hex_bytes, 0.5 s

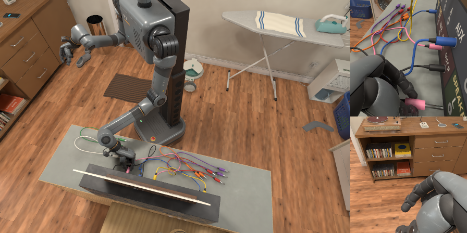R -622 824 880, -22 83 -51, -79 16 60, 11, tips 17 27 124, 25 65 125, 6 44 75, -13 40 67. L -206 1034 299, -1 81 -58, -97 -16 -20, 1, tips 14 -34 124, 24 -58 125, 6 -45 64, -14 -42 57. Base. Camera 1076, 4 85 52, 100 -5 0

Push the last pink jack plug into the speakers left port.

800800800800800800E2580080080080080080080080080080080080082A81C8148008037F3FED800800800800800800800800800800800800800800800
